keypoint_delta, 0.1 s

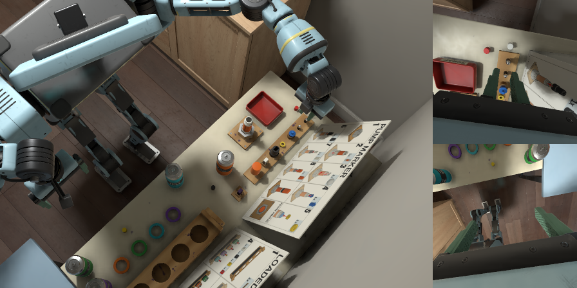R -336 1047 274, 0 100 0, -67 0 -74, 110. L 331 1251 573, 0 100 -1, 68 0 -74, 22. Base. Camera 1328, 3 94 35, 100 -3 0

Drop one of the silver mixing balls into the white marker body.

R500500500 L511522501502500503499500500 B500500500
